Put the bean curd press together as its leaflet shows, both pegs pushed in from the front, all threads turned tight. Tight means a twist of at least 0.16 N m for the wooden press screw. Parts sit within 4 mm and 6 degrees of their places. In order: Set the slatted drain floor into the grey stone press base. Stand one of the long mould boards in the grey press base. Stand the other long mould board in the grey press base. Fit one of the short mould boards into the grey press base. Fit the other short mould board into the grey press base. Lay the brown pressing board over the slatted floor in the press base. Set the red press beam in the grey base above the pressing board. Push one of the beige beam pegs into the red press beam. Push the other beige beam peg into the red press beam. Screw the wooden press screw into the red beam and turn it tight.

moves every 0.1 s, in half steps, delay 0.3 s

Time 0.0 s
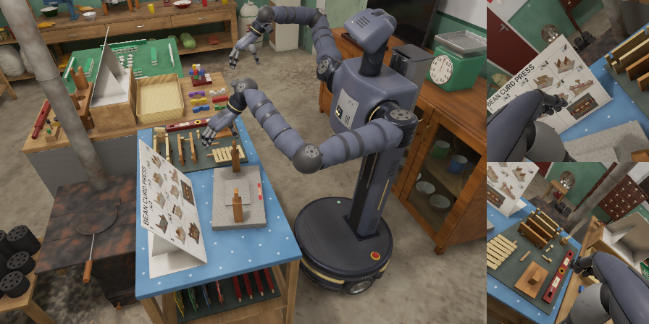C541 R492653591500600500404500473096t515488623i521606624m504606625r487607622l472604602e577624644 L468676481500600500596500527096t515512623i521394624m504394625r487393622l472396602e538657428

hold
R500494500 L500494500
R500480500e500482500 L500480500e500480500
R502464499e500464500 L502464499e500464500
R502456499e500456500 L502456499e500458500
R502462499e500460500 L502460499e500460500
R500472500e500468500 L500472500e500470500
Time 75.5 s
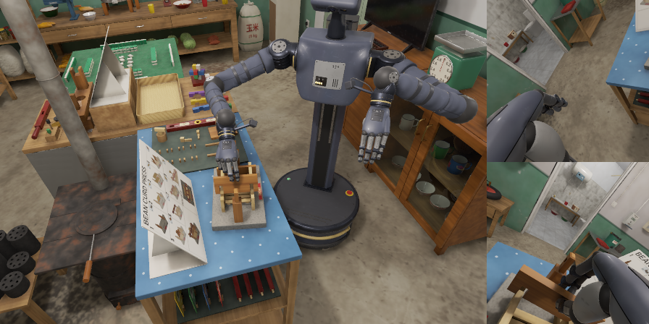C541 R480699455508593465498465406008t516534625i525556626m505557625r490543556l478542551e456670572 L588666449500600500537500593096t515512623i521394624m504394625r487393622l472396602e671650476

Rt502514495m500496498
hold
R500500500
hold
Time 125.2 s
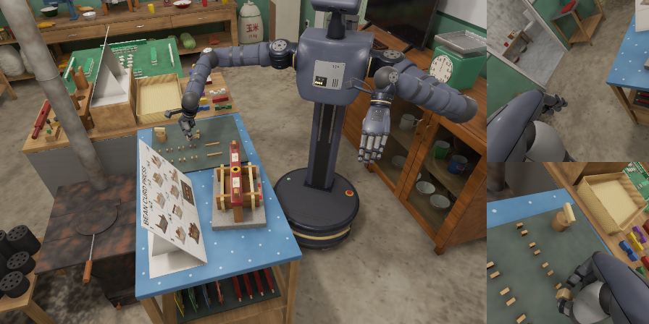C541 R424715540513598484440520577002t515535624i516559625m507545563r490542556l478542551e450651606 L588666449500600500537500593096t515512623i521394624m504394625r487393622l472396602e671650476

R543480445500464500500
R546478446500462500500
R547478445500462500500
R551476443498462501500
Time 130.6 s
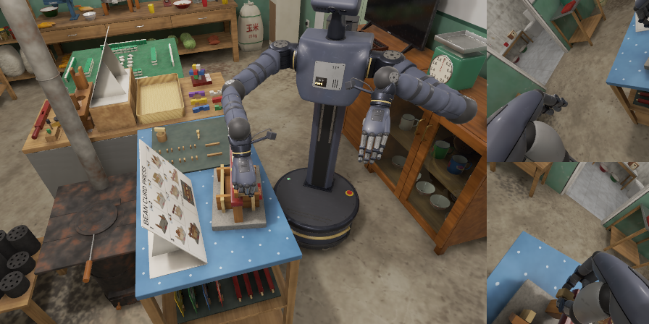C541 R493696434499599514512514402002t515535624i516559625m507545563r490543556l478542551e480653529 L588666449500600500537500593096t515512623i521394624m504394625r487393622l472396602e671651476

R477500499
R488500499
R494500501
Re496490502
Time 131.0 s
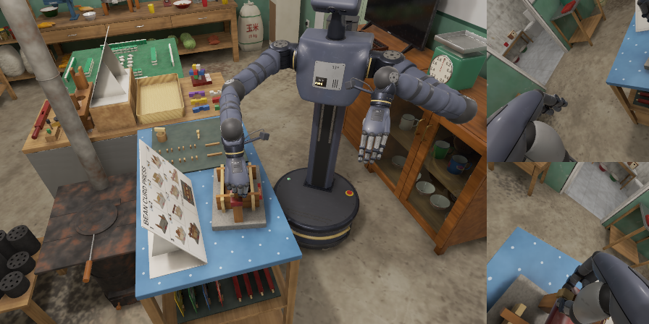C541 R487696433499599515512515402002t515535624i516559625m507545563r490543556l478542551e480653529 L588666449500600500537500593096t515512623i521394624m504394625r487393622l472396602e671651476

hold
hold
R496502500t500509497i502489496
Rt500503499i501496499
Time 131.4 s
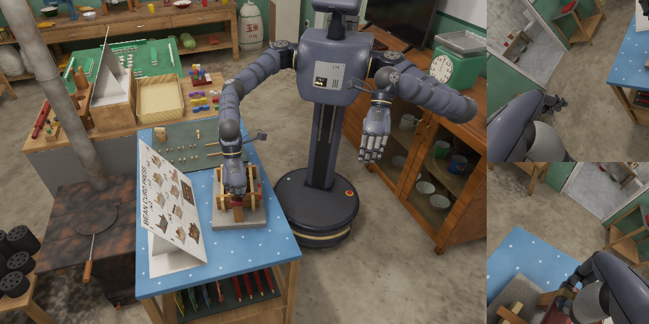C541 R486696433499599515512515402002t516535624i516559625m507545563r490543556l478542551e480652529 L588666449500600500537500593096t515512623i521394624m504394625r487393622l472396602e671650476

R496500500t500499500i500501500
R496494502t500498500i500503500
R498480501t499497500i499504500
R497464504t499496500i499504500
R493446517500494500500t499489500i499510500m500499505r500499502l500498504
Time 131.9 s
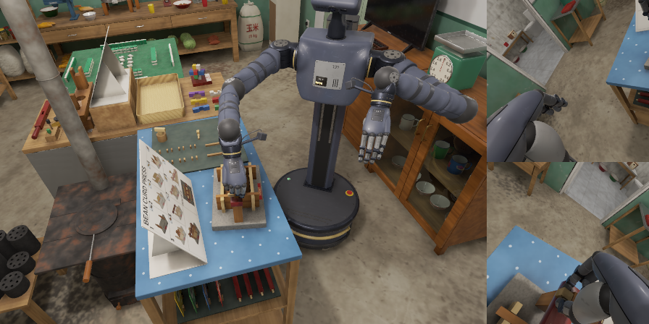C541 R486696433499599514512514402004t517534624i516560626m507545563r490543556l478542551e480652529 L588666449500600500537500593096t515512623i521394624m504394625r487393622l472396602e671650476

R484442538500486500500m500499504r500498506l500499503
R469470565500478500500m500499508r500499504l501498506
R458504586502470499500m500500506l501500503
R452524596503466501500m500500506r501498503l500500503
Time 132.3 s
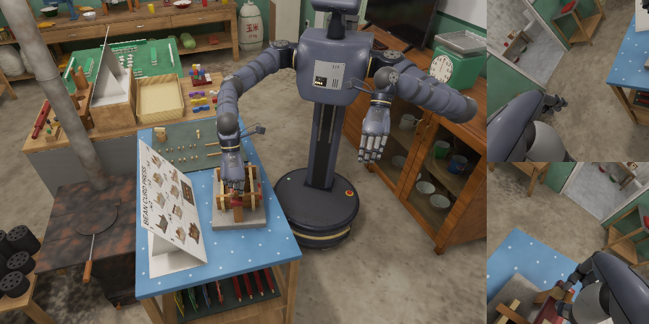C541 R485689435499599514513515402011t516529624i515566625m507545563r490543557l478541552e478649530 L588666449500600500537500593096t515512623i521394624m504394625r487393622l472396602e671650476

R454526595503466501500m500500502r501498504l500500502
R457526596504466498500m499500502
R458524595504466498500r500501503l501499502e459514579
R458526595503468501500e463508579
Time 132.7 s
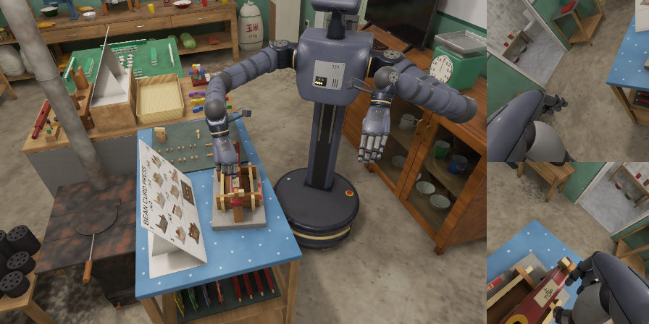C541 R476687452495599514533515407021t515522624i515572625m507544572r490541561l478540557e465651544 L588666449500600500537500593096t515512623i521394624m504394625r487393622l472396602e671650476

R457528596503468501500m500500501
R458528598502470499500
R459526597502472499500
R461526596503472501500
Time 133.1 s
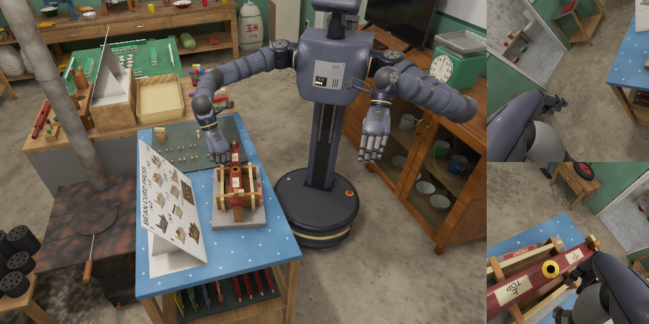C541 R466693475490599513558517420021t515521624i515572625m506544574r491540566l479539559e454656566 L588666449500600500537500593096t515512623i521394624m504394625r487393622l472396602e671650476

R464526597503472501500
R464528597502474499500
R464528597502474499500
R462526598503474501500
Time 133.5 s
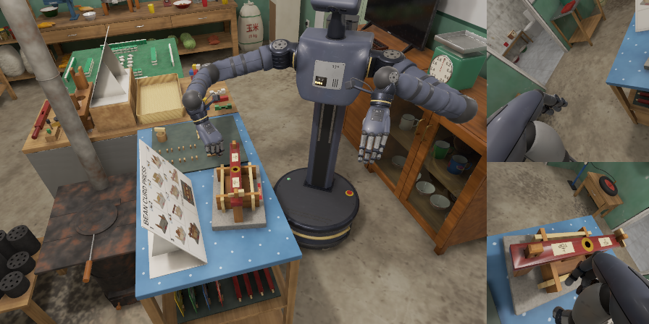C541 R457699497487598511574518435021t515521624i515572625m506543574r490540566l479539559e450657584 L588666449500600500537500593096t515512623i521394624m504394625r487393622l472396602e671650476

R464526597501474502500
R466526598501472502500
R465526599503470501500
R464526597502468499500
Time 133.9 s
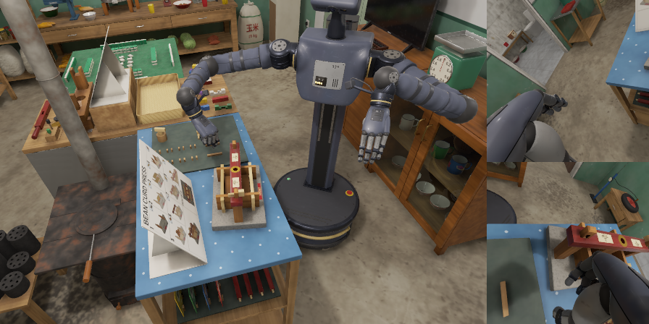C541 R448705518484598509585518451021t515521624i515572625m506543574r490540566l479539559e450654601 L588666449500600500537500593096t515512623i521394624m504394625r487393622l472396602e671650476

R464526597500468500500
R466526598501468502500
R467526599501466502500
R466526598501464502500
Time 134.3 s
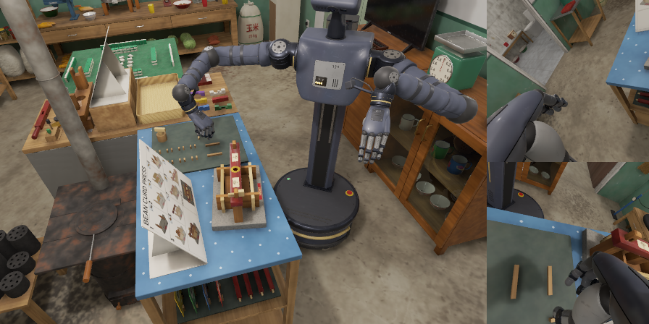C541 R441711540482598505594519472021t515521624i515572625m506543574r490540566l479539559e452648615 L588666449500600500537500593096t515512623i521394624m504394625r487393622l472396602e671650476

R466526596501466502500
R469530590501468502500
R472534579501472502500
R482534551500482500500
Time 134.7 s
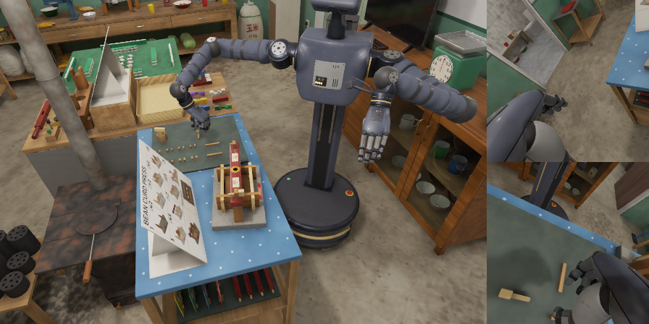C541 R434716559480598501598520494021t515521624i515572625m506543574r490540566l479539559e454643622 L588666449500600500537500593096t515512623i521394624m504394625r487393622l472396602e671650476

R493530524500492500500
R498518505
R500506500
hold
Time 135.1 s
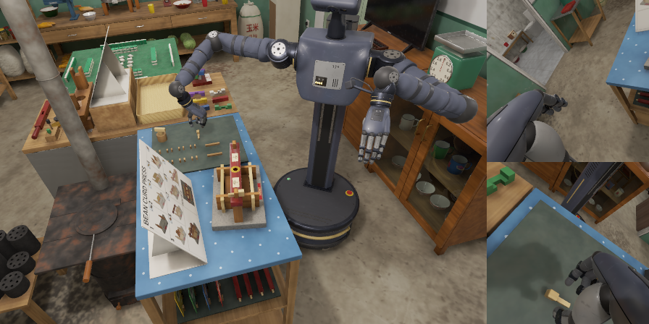C541 R428723575479598497597521513021t516521624i515572625m506543574r490540566l479539559e456639627 L588666449500600500537500593096t515512623i521394624m504394625r487393622l472396602e671650476

hold
R502510499502498499500t499504500i500496500
R502520499t499505500i500495500
R501526497i500495500
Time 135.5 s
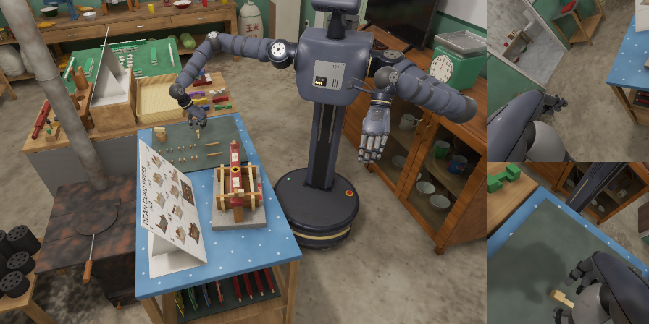C541 R428725576479598496597521514021t516521624i515572625m506543574r490540566l479539559e456639626 L588666449500600500537500593096t515512623i521394624m504394625r487393622l472396602e671650476

R501526497t500504500i500495500
R502524499t500504500i500495500
R501520502t500504500i500495500
Rt500504500i500494500
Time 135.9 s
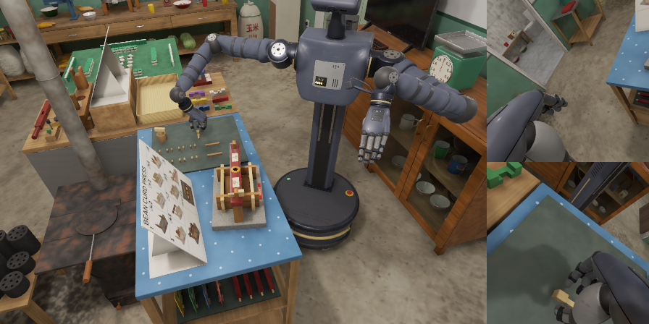C541 R428731576480598497597521515014t515526624i515567626m506543574r490540566l479539559e455642624 L588666449500600500537500593096t515512623i521394624m504394625r487393622l472396602e671650476

Rt500504500i500495500
R498504501t500504500i501494500
Rt500504500i501494500
Rt500502499i500497499
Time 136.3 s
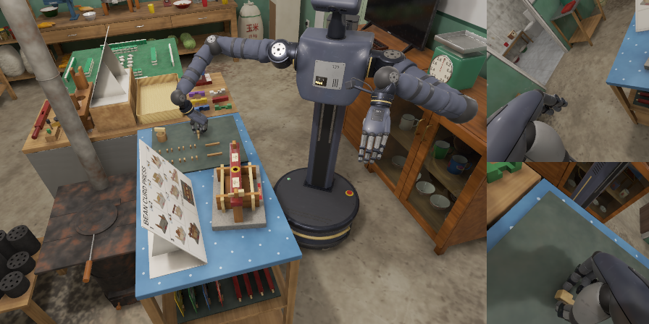C541 R428733576480598497597521515006t515531624i515561626m506543574r490540566l479539559e455642624 L588666449500600500537500593096t515512623i521394624m504394625r487393622l472396602e671650476

Rt501508497i501493497m500500498r500500498l500500499
Rt501513496i502488495m500500497r500500497l500500497
Rt501515495i502487495l501500497
R500500500m500500497r500500497
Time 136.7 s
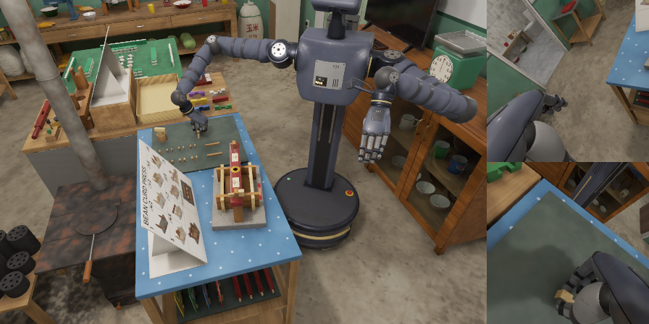C541 R428733576480598497597521515004t515532624i516558625m506544574r490540566l479539559e455642624 L588666449500600500537500593096t515512623i521394624m504394625r487393622l472396602e671650476

R500496500m500500497r500500497l501501498
R499482498t502513496m500500497l500500498
R502464499i502487495m500500497r499500497l500500498
R512446496500506500500m500500497r499500497l500500498e510482522
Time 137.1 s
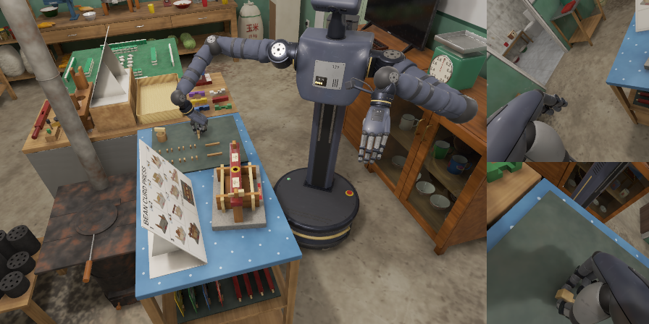C541 R428733576480598497597521515002t515534624i516558625m506544571r491540562l479539556e455642624 L588666449500600500537500593096t515512623i521394624m504394625r487393622l472396602e671650476

R526436488500514500500e513484527
R544438481500524500500m500500497r500501497l500501498
R561446474500532500500
R570450469500536500500
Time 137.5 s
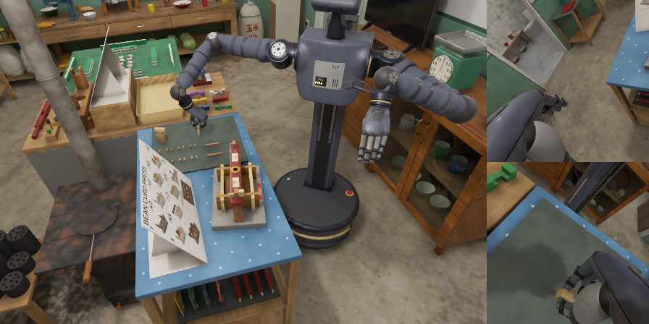C541 R431722574479598498597521511002t515534624i516558625m506544567r490540559l479540553e457639628 L588666449500600500537500593096t515512623i521394624m504394625r487393622l472396602e671650476

R571452466499536498500m500501498r500501499l500501499
R571456464499536498500
R573458458499538498500
R576460452500538500500m500500499r500502499l500501499
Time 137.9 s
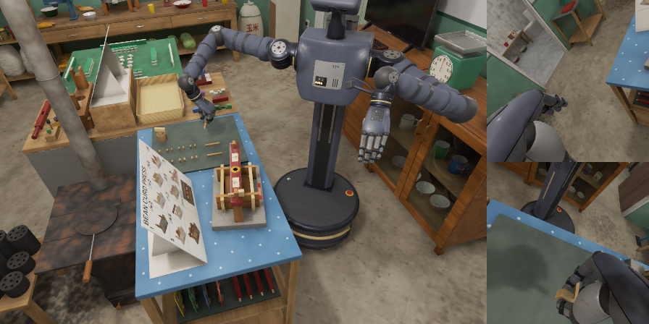C541 R443712569479598503597521489002t515534624i516558625m506544565r490541557l479540552e460635633 L588666449500600500537500593096t515512623i521394624m504394625r487393622l472396602e671650476

R579462444500536500500
R579468437499534498500
R577472431499534498500
R575476428499532498500
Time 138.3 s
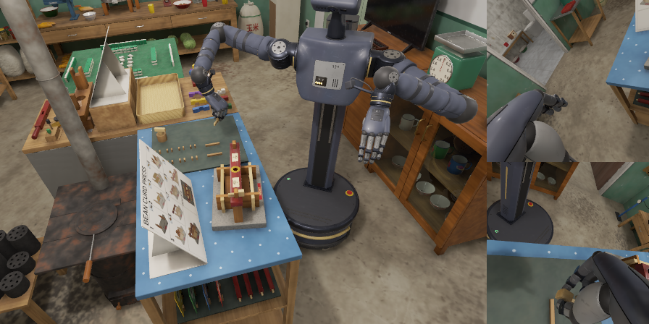C541 R462702558480598509589522459003t515534624i516558625m506545563r490543556l478542551e461632635 L588666449500600500537500593096t515512623i521394624m504394625r487393622l472396602e671650476

R574480426499530498500
R572482423500528500500
R570484419500528500500
R566486416500530500500
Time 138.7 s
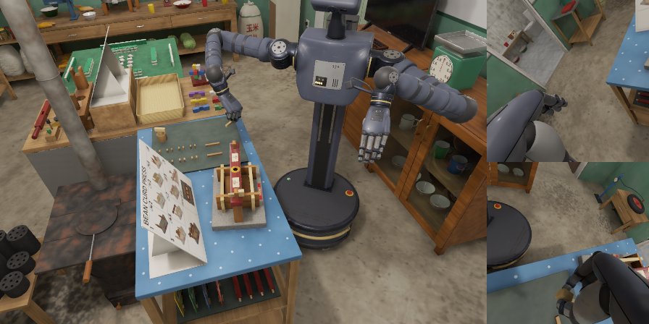C541 R479696542484598513576521439003t515534624i516558625m506545563r490543556l478542550e456639626 L588666449500600500537500593096t515512623i521394624m504394625r487393622l472396602e671650476

R562486417500534500500
R550486421497536499500e491540400
R536486428497538499500
R518488440500538500500
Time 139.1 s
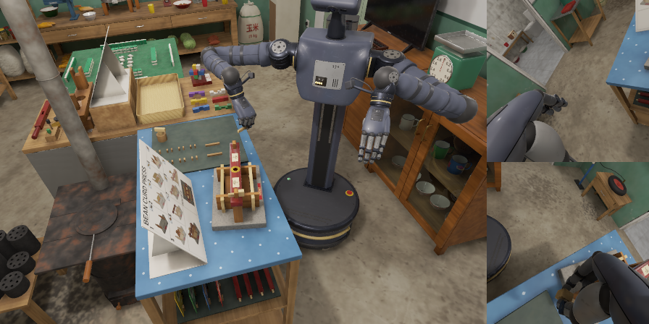C541 R494693524487598517561522423003t515534624i516558625m506545563r490543556l478542550e450654603 L588666449500600500537500593096t515512623i521394624m504394625r487393622l472396602e671650476

R502492449500538500500
R488492457500538500500
R480494463500536500500
R478502468498534501500
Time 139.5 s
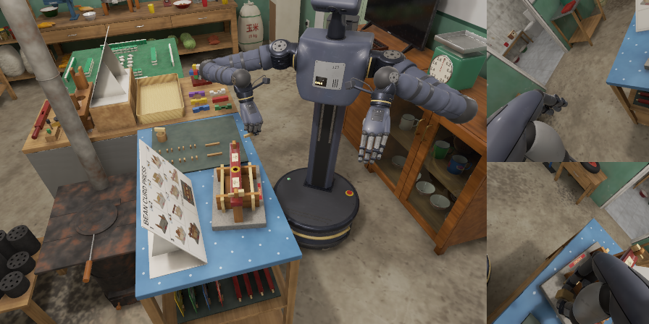C541 R499690510493598520536521409003t515534624i516558625m506545563r490543556l478542550e450658587 L588666449500600500537500593096t515512623i521394624m504394625r487393622l472396602e671650476

R480508472498530501500
R485518481500522500500
R492524489500514500500
R497516495
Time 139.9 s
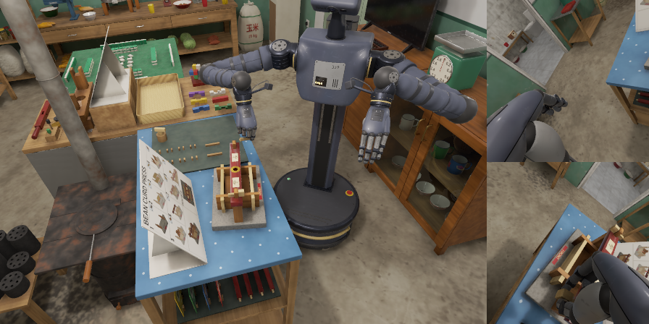C541 R494691502498598521512521403003t515534624i516558625m506545563r490543556l478542550e451659582 L588666449500600500537500593096t515512623i521394624m504394625r487393622l472396602e671650476

hold
hold
R498504501495502503500
R496510502488502504500
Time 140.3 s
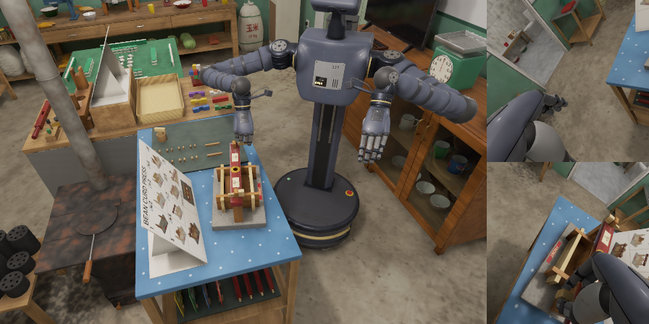C541 R493694501499598521505521402003t515534624i516558625m506545563r490543556l478542550e451660581 L588666449500600500537500593096t515512623i521394624m504394625r487393622l472396602e671650476

R495510503488502502500
R492508502489504501500
R491506500494502501500
R488502499
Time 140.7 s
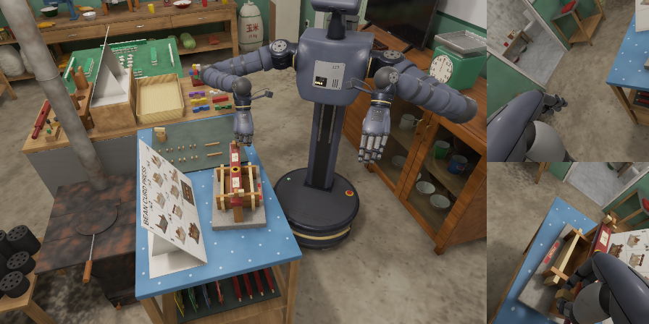C541 R492695501498599515504515401003t515534624i516558625m506545563r490543556l478542550e451661585 L588666449500600500537500593096t515512623i521394624m504394625r487393622l472396602e671650476

hold
hold
hold
R488498499
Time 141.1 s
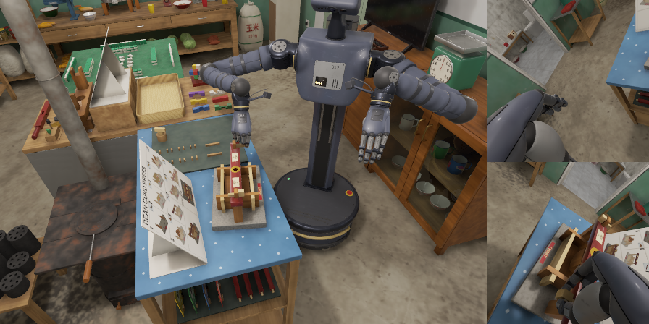C541 R490696501497599512503512401003t515534624i516558625m506545563r490543556l478542550e450661587 L588666449500600500537500593096t515512623i521394624m504394625r487393622l472396602e671650476

R478498498
R475500500
R473500501
R474500498
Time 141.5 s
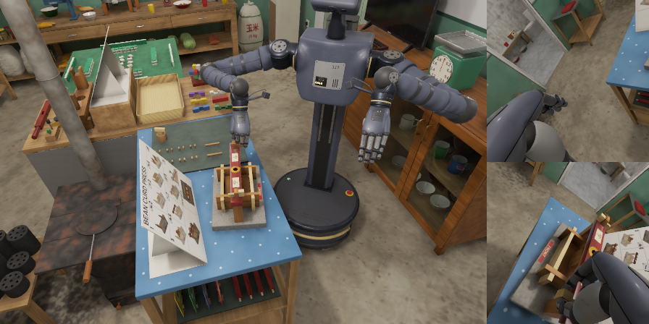C541 R489696500497599512503512401003t515534624i516558625m506545563r490543556l478542550e450660588 L588666449500600500537500593096t515512623i521394624m504394625r487393622l472396602e671650476

R478500498
R487500500
hold
hold
